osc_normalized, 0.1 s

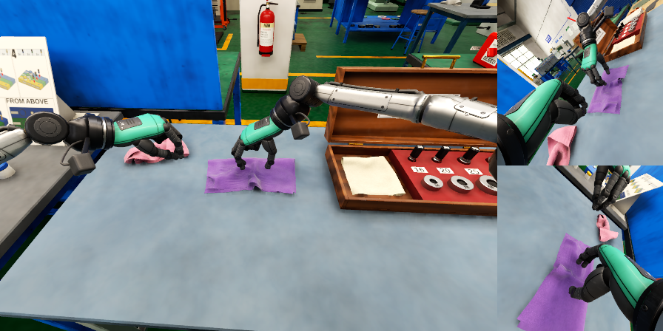R 564 22 45, -1 0 -100, 3 100 0, 50, tips 15 14 124, 24 79 125, 7 79 125, -10 40 66, -22 39 60. L 517 205 111, 27 -31 -91, -59 70 -41, 0, tips 16 -44 123, 24 -53 125, 5 -51 125, -10 -41 60, -21 -40 55. Base. Head 4 36. Camera 149 6 443, 72 6 -70, 7 -100 -1

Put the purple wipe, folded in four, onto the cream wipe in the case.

[0.002, 0.001, -0.002, 0.000, 0.001, 0.014, -0.33, 0.000, -0.038, 0.000, 0.000, 0.031, 0.000, 0.000, 0.037, 0.000, 0.000, 0.000, 0.000, 0.000, 0.000, 0.000, 0.000, 0.000, 0.000, 0.000, 0.000, 0.000, 1.00, 0.000, 0.000, 0.000, 0.000, 0.000, 0.000, 0.000, 0.000, 0.000, 0.000, 0.000, 0.000, 0.000, 0.000, 0.000, 0.000, 0.000, 0.000, 0.000, 0.000]
